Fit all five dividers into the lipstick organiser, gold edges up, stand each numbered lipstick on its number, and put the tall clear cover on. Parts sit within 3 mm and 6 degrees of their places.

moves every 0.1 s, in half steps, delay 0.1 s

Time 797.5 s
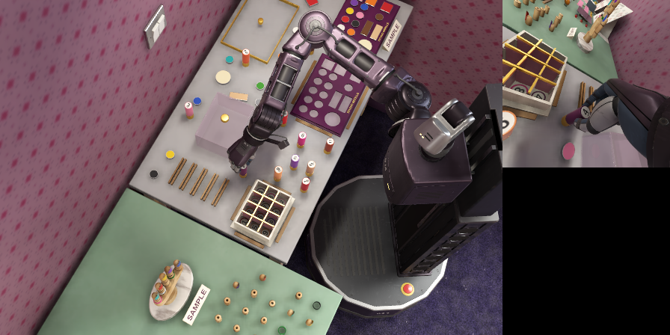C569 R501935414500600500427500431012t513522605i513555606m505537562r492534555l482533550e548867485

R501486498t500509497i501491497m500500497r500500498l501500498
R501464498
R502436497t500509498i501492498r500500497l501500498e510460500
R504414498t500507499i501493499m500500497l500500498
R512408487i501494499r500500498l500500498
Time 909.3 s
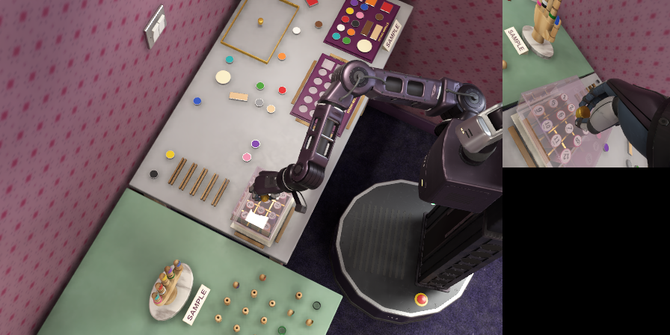C569 R516914384499600501401499510017t512524604i520553605m505553605r491536547l482535543e569857443

R501514498e496520505
R502514501
R501512498
hold
hold
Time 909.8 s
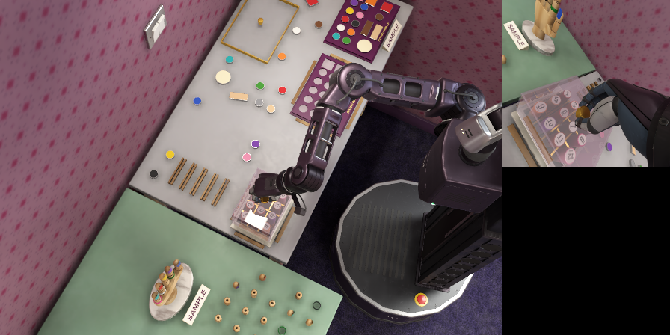C569 R516918384499600501401499510017t512524604i520553605m505553605r491536547l482535543e568861443

hold
R503508500
R503520500e496522505
R503524500
R500520500
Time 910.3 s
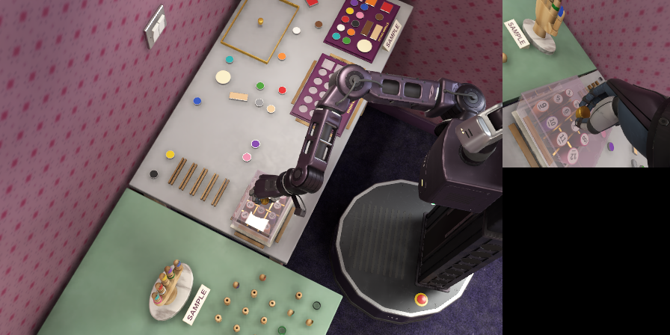C569 R516920384499600501401499510017t512524604i520553605m505553605r491536547l482535543e567863443

R501516498
R501512498e498520503
R503506500
hold
hold
